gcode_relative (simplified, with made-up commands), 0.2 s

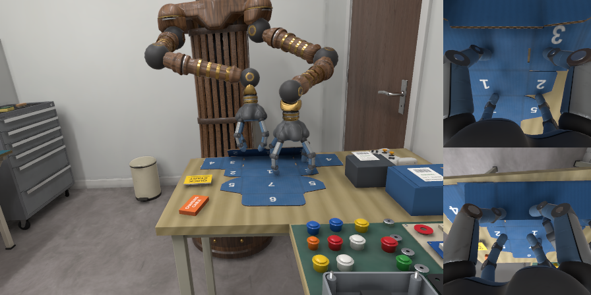R 644 177 72, 22 -1 -97, 72 68 16, 73, tips 0 -45 178, 50 -2 179, 0 47 179, -48 0 179. L 735 324 21, 0 0 -100, -69 72 0, 144, tips 0 82 178, 80 -2 178, 0 -82 179, -83 0 179. Base. Camera 1779 181 440, -95 -11 -31, -9 99 -8

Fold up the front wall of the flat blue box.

T1 G91 G1 X5.7 Y-0.2 Z-5.8 A-0.2 B1.0 C0.3 S75.4
T1 M100 (thumb) 0.0 -1.3 0.5
T1 M100 (index) -0.8 0.9 -0.5
T2 G91 G1 X-0.4 Y-0.1 Z0.4 A0.0 B0.0 C0.0 S144.7
